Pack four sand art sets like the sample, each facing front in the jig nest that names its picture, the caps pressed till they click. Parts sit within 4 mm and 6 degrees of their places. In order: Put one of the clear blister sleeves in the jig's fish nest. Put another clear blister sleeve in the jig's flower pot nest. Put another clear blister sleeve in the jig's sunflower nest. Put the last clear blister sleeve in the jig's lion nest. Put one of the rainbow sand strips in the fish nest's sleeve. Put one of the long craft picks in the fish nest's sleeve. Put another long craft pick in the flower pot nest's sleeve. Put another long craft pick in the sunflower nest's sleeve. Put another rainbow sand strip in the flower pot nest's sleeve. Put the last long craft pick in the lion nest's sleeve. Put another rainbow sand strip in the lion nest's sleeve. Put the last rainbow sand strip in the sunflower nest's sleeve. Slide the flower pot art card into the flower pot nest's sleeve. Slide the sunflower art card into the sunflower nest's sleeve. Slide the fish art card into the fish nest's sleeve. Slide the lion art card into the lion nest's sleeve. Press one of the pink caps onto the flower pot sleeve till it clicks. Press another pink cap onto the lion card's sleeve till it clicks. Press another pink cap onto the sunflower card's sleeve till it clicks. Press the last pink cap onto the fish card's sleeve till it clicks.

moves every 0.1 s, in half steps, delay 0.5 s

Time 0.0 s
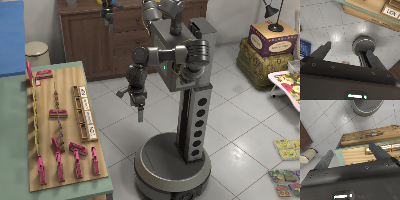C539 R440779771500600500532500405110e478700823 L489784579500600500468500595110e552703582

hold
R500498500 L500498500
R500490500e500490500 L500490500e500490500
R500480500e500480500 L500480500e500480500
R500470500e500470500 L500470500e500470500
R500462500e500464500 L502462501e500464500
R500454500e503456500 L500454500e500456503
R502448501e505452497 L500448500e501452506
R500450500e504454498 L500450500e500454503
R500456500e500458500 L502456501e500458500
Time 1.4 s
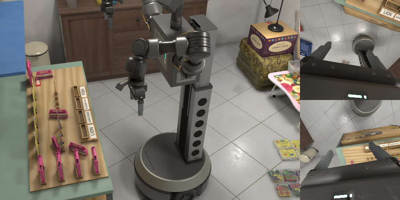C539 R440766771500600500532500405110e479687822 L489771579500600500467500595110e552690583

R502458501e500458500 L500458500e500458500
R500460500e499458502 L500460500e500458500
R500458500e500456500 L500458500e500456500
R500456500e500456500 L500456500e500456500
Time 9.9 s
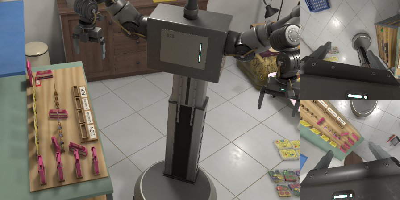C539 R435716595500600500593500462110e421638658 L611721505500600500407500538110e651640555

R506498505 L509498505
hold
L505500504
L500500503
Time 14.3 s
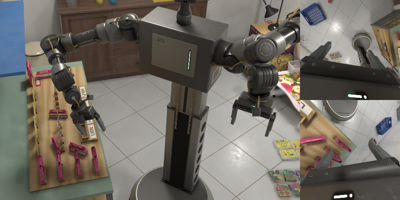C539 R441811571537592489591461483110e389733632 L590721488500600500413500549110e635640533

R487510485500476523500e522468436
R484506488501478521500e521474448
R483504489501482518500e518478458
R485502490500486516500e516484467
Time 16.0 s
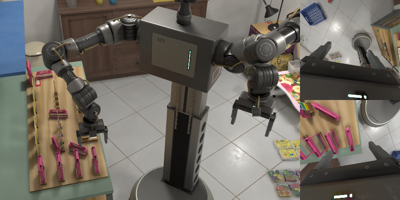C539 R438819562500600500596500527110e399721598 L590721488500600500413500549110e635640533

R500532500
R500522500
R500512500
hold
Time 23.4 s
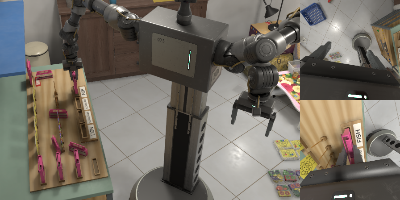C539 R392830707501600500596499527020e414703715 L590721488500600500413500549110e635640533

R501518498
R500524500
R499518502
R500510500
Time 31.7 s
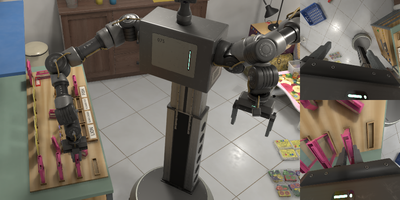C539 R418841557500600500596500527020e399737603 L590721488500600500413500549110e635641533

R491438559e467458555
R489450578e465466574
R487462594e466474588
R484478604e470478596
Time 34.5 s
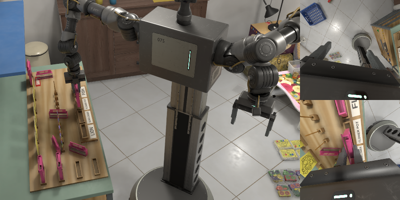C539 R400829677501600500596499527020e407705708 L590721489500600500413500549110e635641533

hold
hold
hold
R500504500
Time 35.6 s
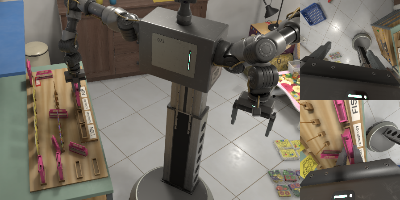C539 R400830678500600501596500527020e407706707 L590721488500600500413500549110e635641533

R500502500
R501518498
R501524498e483514474
R500520500e484508478
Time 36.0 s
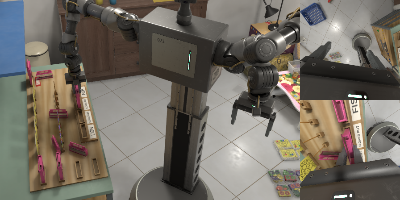C539 R400833678500600501596500527020e405707705 L590721488500600500413500549110e635641533

R499510502
hold
hold
hold
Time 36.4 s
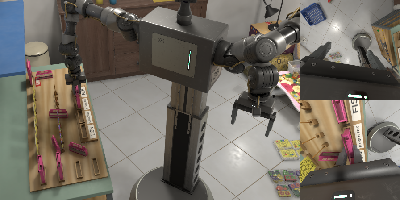C539 R400835678500600501596500527020e402708702 L590721488500600500413500549110e635641533

hold
R500500500500500500518
hold
hold
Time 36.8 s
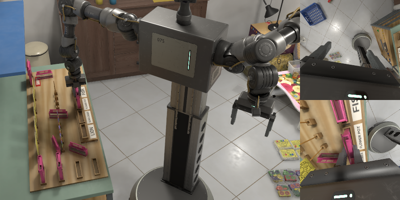C539 R400837678500600501596500527020e401708701 L589721488500600500413500549110e635640533

hold
hold
hold
R500492500
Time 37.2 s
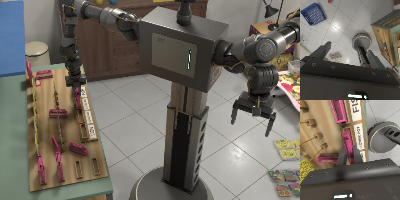C539 R400837678500600501596500527021e401708701 L590721488500600500413500549110e635640533

R500478500
R500466500
R500462500
R502462491
R500464477
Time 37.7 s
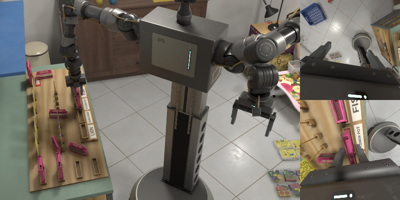C539 R400836678500600501596500527038e402708701 L590721488500600500413500549110e635640533

R498472458
R497486439
R497498419
R498502402
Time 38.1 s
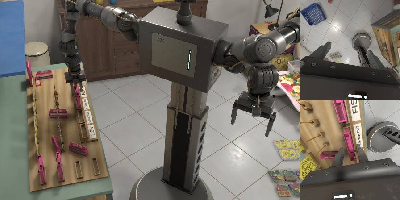C539 R400829678500600501596500527038e405703706 L590721489500600500413500549110e635640533

R497502394
R496500388
R499500385
R498500389
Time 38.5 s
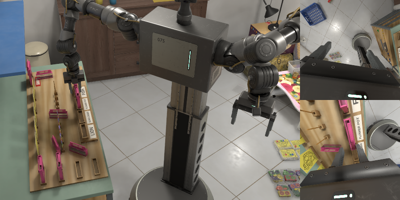C539 R400825666500600501596500527038e403705702 L590721489500600500413500549110e635640533

R498502389
R496502388
R498502389e474528401
R498500389
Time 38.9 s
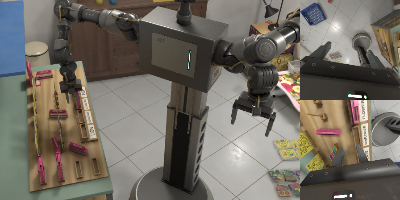C539 R399825643500600501596500527038e394714688 L590721488500600500413500549110e635640533

R498500386
R498500389
R498502392
R498504389
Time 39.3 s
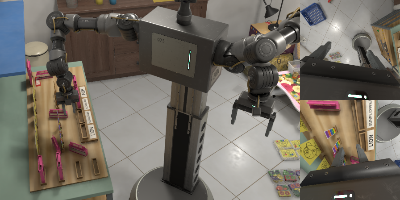C539 R399826623500600501596500527038e389721674 L590721488500600500413500549110e635640533

R497508391e508512399
R498510389e514512394
R498512389e522514398
R500516390e529518398
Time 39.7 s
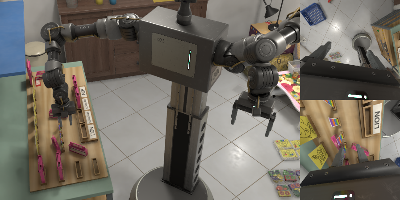C539 R398826597500600501596500527038e386727647 L590721488500600500413500549110e635640533

R499518398e534516405
R497516414e534514418
R496512434e530512439
R498510450e524508453
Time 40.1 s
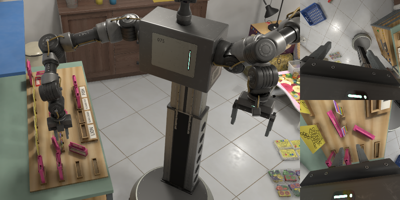C539 R398828574500600501596500527038e389730626 L590721488500600500413500549110e635640533

R499506469
hold
hold
hold
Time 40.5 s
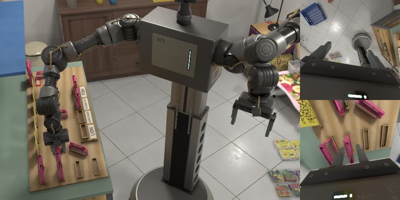C539 R397831557500600501596499527038e395732611 L590721488500600500413500549110e635640533

R500500500
hold
hold
hold
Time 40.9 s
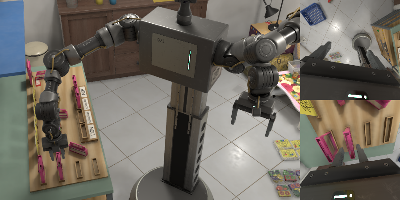C539 R397832551500600501596500527038e398734604 L590721488500600500413500549110e635641533

hold
R502510501498500499500
R500522503
R500532503
R500532500
R500528500
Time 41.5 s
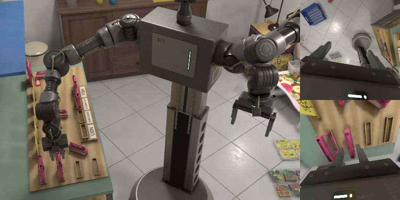C539 R397832551500600501596500527038e398734604 L590721488500600500413500549110e635641533

R500520500
R500512500
hold
hold
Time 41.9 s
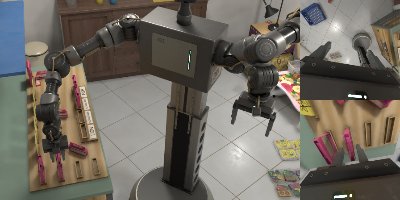C539 R397837551500600500596499527038e400737603 L590721488500600500413500549110e635641533

R502500501500502500462
hold
R500500500500500500500
hold
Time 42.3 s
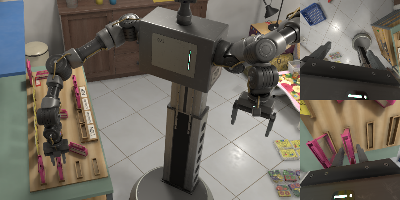C539 R397841551500600500596500527038e401739603 L590721488500600500413500549110e635641533

hold
hold
R500496500
R500486500
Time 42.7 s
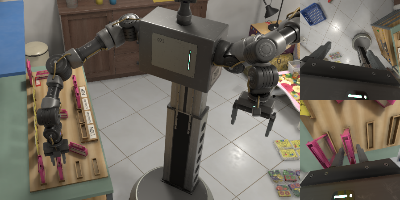C539 R397841551500600500596500526030e401739603 L590721488500600500413500549110e635641533

R502474501
R512464507
R525458517
R532452530
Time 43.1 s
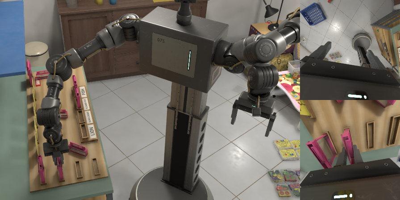C539 R397841551500600500596500527020e401739603 L590721488500600500413500549110e635641533

R531448548
R534454567e467470561
R531464583
R520474597
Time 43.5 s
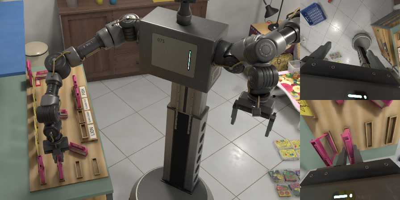C539 R399835552500600500596500527020e398735606 L590721488500600500413500549110e635641533

R509478609
R504486612
R502492614
R501498612
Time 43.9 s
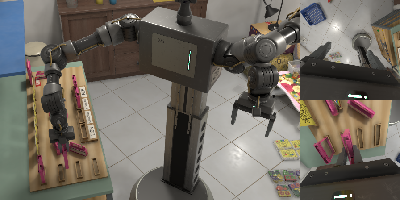C539 R406825563500600500596500527020e391730618 L590721488500600500413500549110e635640533

R501504612
R501508612
R502512614
R502514611
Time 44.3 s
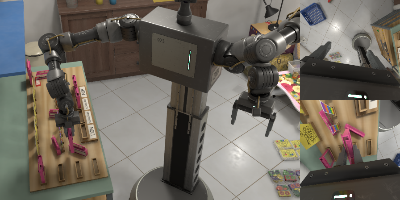C539 R408821582500600500596500527020e387728633 L590721488500600500413500549110e635640533

R502516614
R501516612
R500518610
R501516595
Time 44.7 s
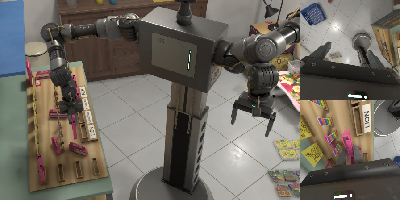C539 R408822608500600500596500527020e387725660 L590721488500600500413500549110e635640533

R501512580
R500510561
R499506543
R500504523
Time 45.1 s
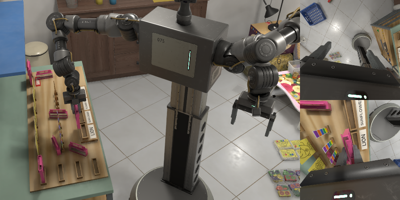C539 R408826632500600500596500527020e391719681 L589721488500600500413500549110e635640533

hold
hold
hold
hold
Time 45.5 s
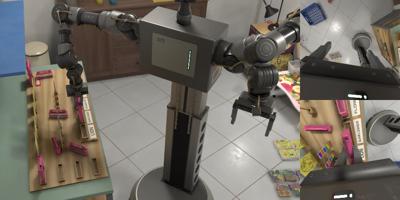C539 R408828646500600500596500527020e394715689 L590721489500600500413500549110e635640533

hold
hold
hold
R500502500
R501506498
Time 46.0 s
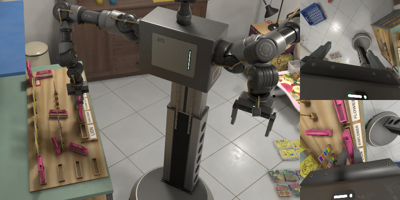C539 R408829649500600500596500527020e395714690 L590721488500600500413500549110e635640533

R500510500
R500512500
R500516500
R500520500
R500508500
R500496500
R500502500
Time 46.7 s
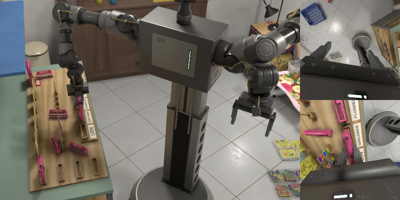C539 R408831649500600500596499527020e395715689 L590721488500600500413500549110e635640533

R502518501
R500524500
R498520499
hold
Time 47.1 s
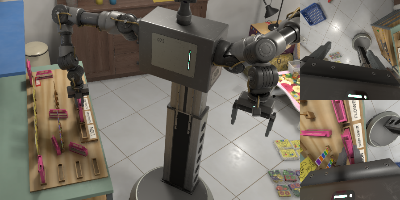C539 R408833649500600500596500527020e394716688 L589721488500600500413500549110e635640533

hold
hold
hold
hold
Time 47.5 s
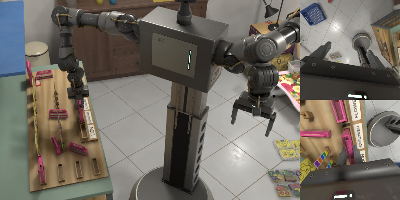C539 R408836649500600500596500527020e394717687 L590721488500600500413500549110e635640533

R500500500500500500518
hold
hold
hold
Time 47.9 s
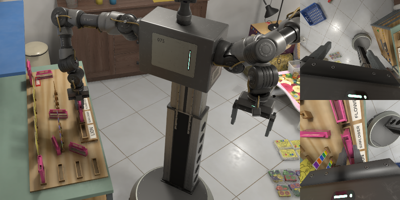C539 R408837649500600500596500527020e394718686 L590721488500600500413500549110e635640533

hold
hold
R500492500
R500478500
R500466500
